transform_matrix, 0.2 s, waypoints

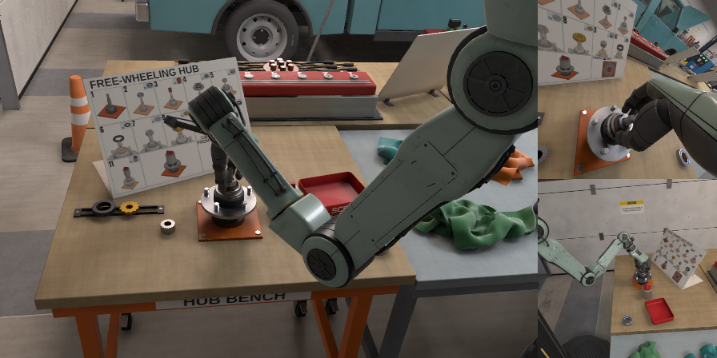R 627 -61 128, 1 0 -100, 39 -92 0, 39, tips 19 27 148, 31 85 150, 8 85 149, -13 48 79. Camera -103 557 774, 58 -59 -56, -68 -73 7
matrix: 0.920 0.391 0.009 0.627 0.391 -0.920 0.005 -0.061 0.011 -0.001 -1.000 0.128; gripper: 0.039; thumb: 0.019 0.027 0.148; index: 0.031 0.085 0.150; middle: 0.008 0.085 0.149; ring: -0.013 0.048 0.079

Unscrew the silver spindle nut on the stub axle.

matrix: 0.972 0.234 0.002 0.627 0.234 -0.972 0.000 -0.060 0.002 0.001 -1.000 0.129; gripper: 0.029; thumb: 0.019 0.032 0.148; index: 0.031 0.080 0.150; middle: 0.008 0.079 0.149; ring: -0.013 0.049 0.079
